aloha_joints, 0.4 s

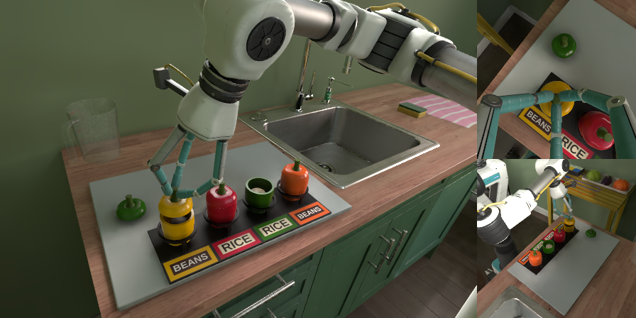R joints 102 8 -80 103 -98 87 -3, 435 190 136, 30 24 -92, 19 -96 -19, 8, tips 0 -11 199, 9 5 199, -9 5 199. Torso joints 323. Camera 54 297 444, 73 -43 -53, -48 -88 6
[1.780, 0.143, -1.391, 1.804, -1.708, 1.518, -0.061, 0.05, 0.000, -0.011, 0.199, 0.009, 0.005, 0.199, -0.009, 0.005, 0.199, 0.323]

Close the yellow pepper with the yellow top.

[1.758, 0.140, -1.414, 1.812, -1.737, 1.500, -0.050, 0.00, 0.000, -0.005, 0.198, 0.001, -0.001, 0.196, -0.003, 0.002, 0.197, 0.323]
